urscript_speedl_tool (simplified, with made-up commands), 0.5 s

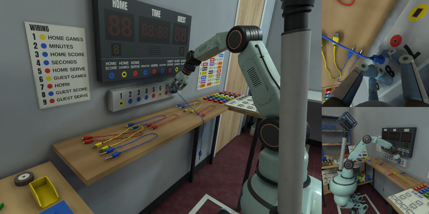R 103 271 1152, -36 87 33, -65 -49 58, 38, tips 0 27 99, 25 12 148, -26 3 145. Base. Camera 1262, 1 32 95, 100 -5 0

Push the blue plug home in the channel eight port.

speedl(in_tool([0.000, 0.000, 0.000, 0.00, 0.00, 0.00]), a=5)
rq_move(187)
set_thumb([0.000, 0.002, 0.005])
set_index([-0.013, -0.002, -0.004])
set_middle([0.005, 0.014, 0.002])
set_base([0.000, 0.000, 0.000])
